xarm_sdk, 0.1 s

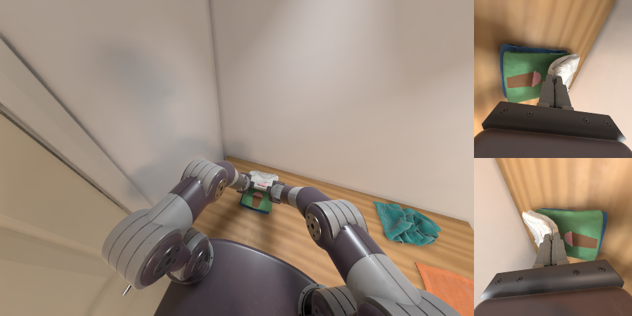R 474 -4 933, 52 14 -84, -85 -1 -53, 6. L 469 129 935, 53 -7 -84, 84 8 53, 6. Base. Head 20 48. Camera 16 27 1657, 63 23 -74, 34 -94 0
right.set_servo_cartesian([474.3, -4.0, 933.1, -148.0, 6.6, -84.9])
right.set_gripper_position(58)
left.set_servo_cartesian([468.9, 128.9, 934.7, 147.9, 6.0, 91.8])
left.set_gripper_position(58)
base.move(0.0, 0.0, 0.0)
head.move(19.9, 48.0)

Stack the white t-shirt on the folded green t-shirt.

right.set_servo_cartesian([462.3, -6.2, 918.9, -147.3, 6.3, -84.8])
right.set_gripper_position(48)
left.set_servo_cartesian([457.7, 128.8, 921.0, 146.8, 6.2, 91.8])
left.set_gripper_position(50)
